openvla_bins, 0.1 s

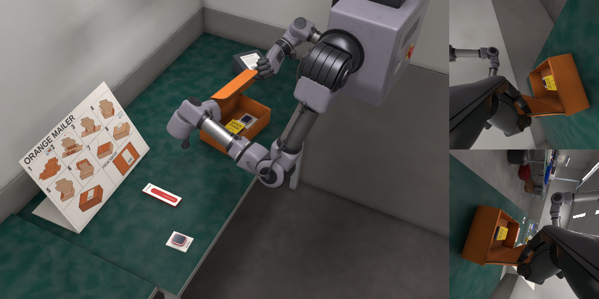R 107 -279 1911, -88 35 32, 4 72 -69, 0, tips 14 38 124, 21 49 123, 5 44 66, -12 41 58, -27 37 54. L -64 -128 1760, -18 -28 94, -98 12 -15, 0, tips 14 -36 123, 21 -48 123, 5 -44 66, -12 -41 59, -27 -38 54. Base. Camera 2112, 0 -70 -71

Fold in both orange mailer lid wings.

128 130 126 124 133 139 1 128 128 128 128 129 128 128 128 127 128 128 128 128 128 128 131 128 129 132 123 117 0 128 128 128 128 128 128 128 128 128 128 128 128 128 128 127 128 128 128
